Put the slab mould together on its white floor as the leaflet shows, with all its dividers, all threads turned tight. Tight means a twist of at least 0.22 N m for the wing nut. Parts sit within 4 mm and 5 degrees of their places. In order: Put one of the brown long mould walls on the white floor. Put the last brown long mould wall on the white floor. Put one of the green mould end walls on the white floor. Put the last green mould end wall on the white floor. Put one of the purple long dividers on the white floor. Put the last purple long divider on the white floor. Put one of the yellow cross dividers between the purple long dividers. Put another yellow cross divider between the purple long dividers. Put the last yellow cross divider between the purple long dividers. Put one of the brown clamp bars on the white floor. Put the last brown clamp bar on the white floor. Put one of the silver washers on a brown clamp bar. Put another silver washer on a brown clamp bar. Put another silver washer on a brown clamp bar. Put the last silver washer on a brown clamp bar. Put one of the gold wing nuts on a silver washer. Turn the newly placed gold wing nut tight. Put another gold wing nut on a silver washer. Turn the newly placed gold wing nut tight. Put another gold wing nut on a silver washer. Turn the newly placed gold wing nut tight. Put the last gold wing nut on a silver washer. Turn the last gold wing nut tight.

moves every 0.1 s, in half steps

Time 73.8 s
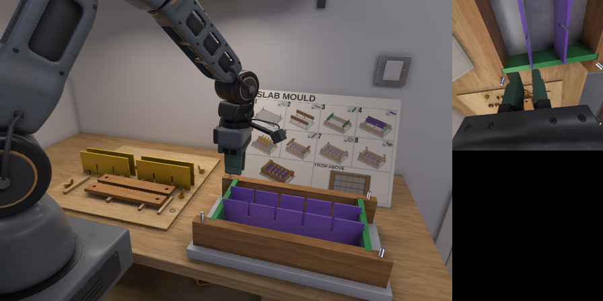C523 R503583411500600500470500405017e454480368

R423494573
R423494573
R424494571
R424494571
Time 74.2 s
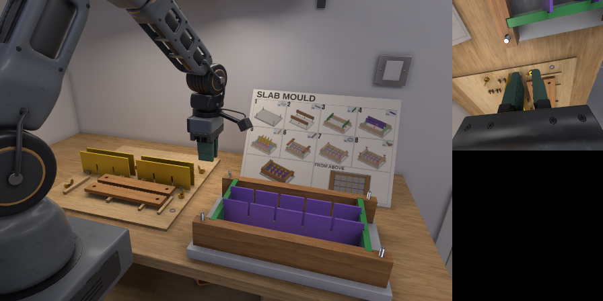C523 R487582426500600500470500405017e447479373

R423494573
R423494573
R423492573
R424494571
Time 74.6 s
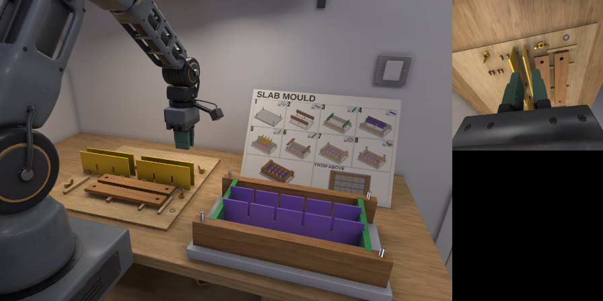C523 R470580441500600500470500405017e441481379

R427498569
R435502562501498501500
R457522539
R482538516
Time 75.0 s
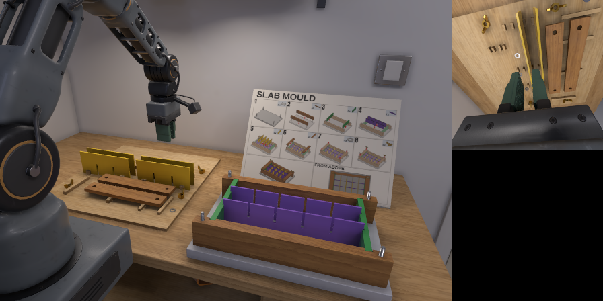C523 R457582453500600500470500404017e437484386

R498530504
hold
R500500500
hold
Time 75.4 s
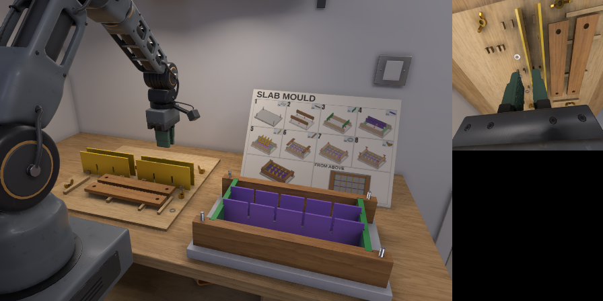C523 R457585454499600500470500404017e437486388

R500502500
R501516499
R500534497
R500544500
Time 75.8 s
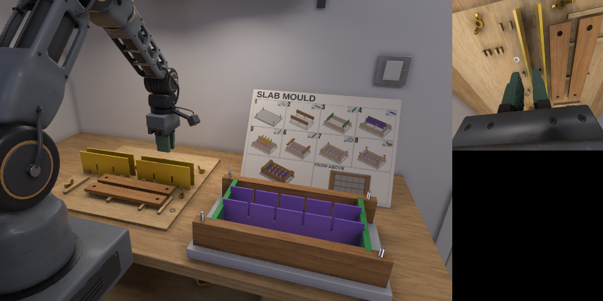C523 R457590453499600500470500404017e438487390

R500544500
R500542500
R500542500
R500540500
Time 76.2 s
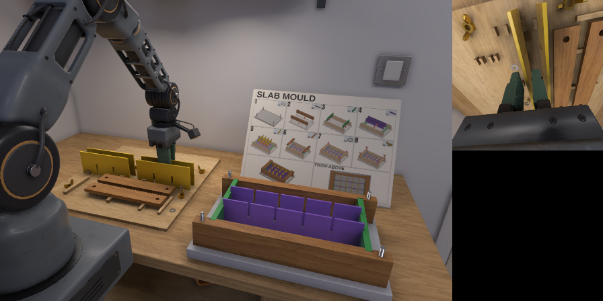C523 R457599453499600500470500404017e439491394

R500534500
R500520500
R500508500
hold
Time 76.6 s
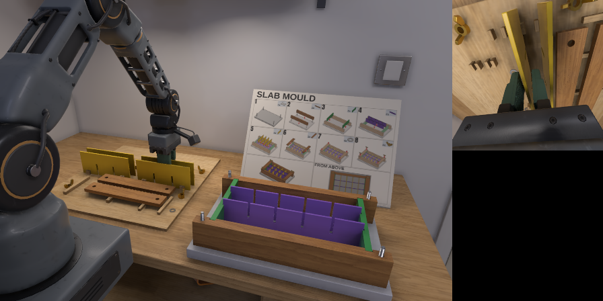C523 R457603454499600500470500404017e440494396

R500500500500500500484
hold
hold
hold
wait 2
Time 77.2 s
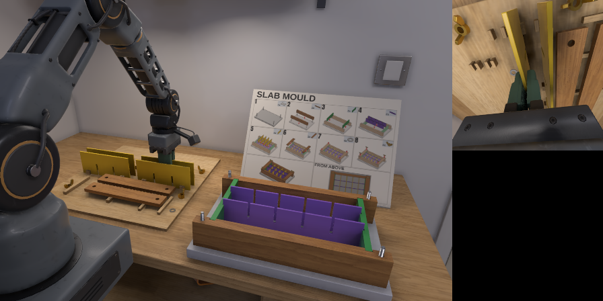C523 R457603454499600500470500404004e440494396

R501496499
R501476499
R506452497500498500500
R529434493500490500500
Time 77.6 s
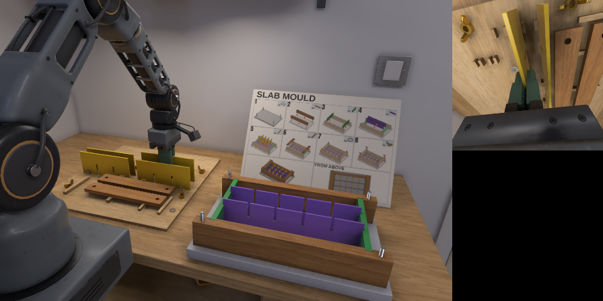C523 R457598453499600501471500404003e439491394

R553430487500480500500
R574432484500472500500
R585438480499468499500
R585444474499464499500
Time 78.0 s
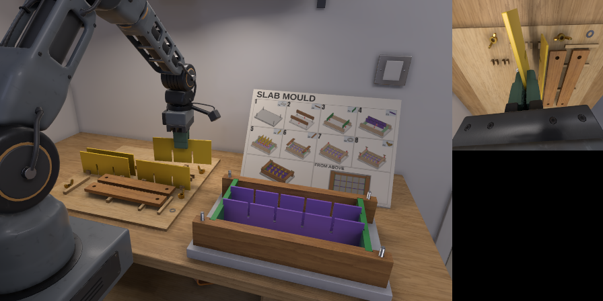C523 R471584450499600501489501401003e443486387

R585450469500464500500
R581460461500464500500
R576470456499464499500
R569478448499462499500
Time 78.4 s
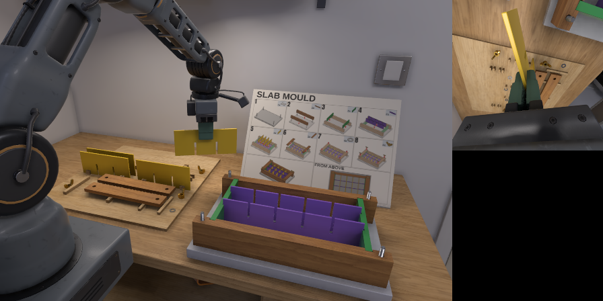C523 R488575442499600500516501401003e449484381

R566484442500462500500
R565492438500464500500
R564496437500464500500
R561498436499464499500
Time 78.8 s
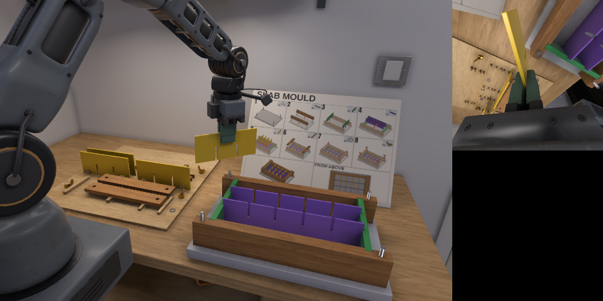C523 R502573430499600501541501409003e453483374

R560498435499464499500
R560498435500462500500
R561496436500462500500
R561496436499464499500
